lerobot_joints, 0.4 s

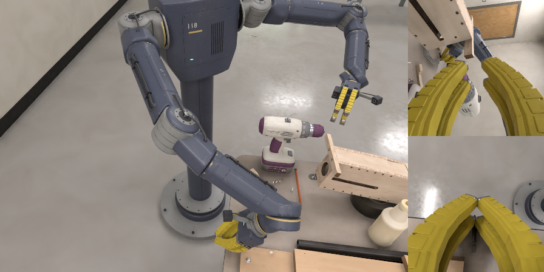R joints 84 9 -119 51 140 -127 31, 648 -235 15, -37 -53 -76, -82 57 0, 0. L joints 59 76 -82 118 -143 -22 -45, 550 253 239, 55 -84 -2, 1 -2 100, 17. Camera 990 -453 852, -64 31 -70, 45 89 -1
{"right_j1.pos": 83.5, "right_j2.pos": 9.2, "right_j3.pos": -119.5, "right_j4.pos": 50.9, "right_j5.pos": 139.6, "right_j6.pos": -126.7, "right_j7.pos": 30.6, "right_grip.pos": 0, "left_j1.pos": 59.2, "left_j2.pos": 75.6, "left_j3.pos": -82.0, "left_j4.pos": 118.3, "left_j5.pos": -143.0, "left_j6.pos": -21.6, "left_j7.pos": -45.4, "left_grip.pos": 16}

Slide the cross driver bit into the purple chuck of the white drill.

{"right_j1.pos": 84.5, "right_j2.pos": 10.4, "right_j3.pos": -118.8, "right_j4.pos": 53.1, "right_j5.pos": 139.6, "right_j6.pos": -125.9, "right_j7.pos": 30.9, "right_grip.pos": 0, "left_j1.pos": 59.2, "left_j2.pos": 75.6, "left_j3.pos": -81.9, "left_j4.pos": 118.4, "left_j5.pos": -143.0, "left_j6.pos": -21.5, "left_j7.pos": -45.4, "left_grip.pos": 15}
